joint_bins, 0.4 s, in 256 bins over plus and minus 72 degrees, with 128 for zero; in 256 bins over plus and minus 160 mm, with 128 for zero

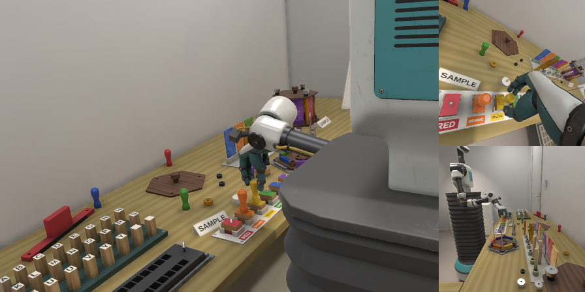R joints 4 12 99 -7 -71 32, 460 -347 86, -1 0 -100, 87 -49 0, 33, tips 15 23 124, 24 71 125, 6 71 125, -10 40 65, -22 40 58. Torso joints 451. Base. Camera -100 548 546, 56 -76 -32, -82 -56 -10

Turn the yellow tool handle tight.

128 154 127 202 135 52 88 128 128 128 128 128 128 128 128 128 128 128 128 128 127 129 128 128 128 128
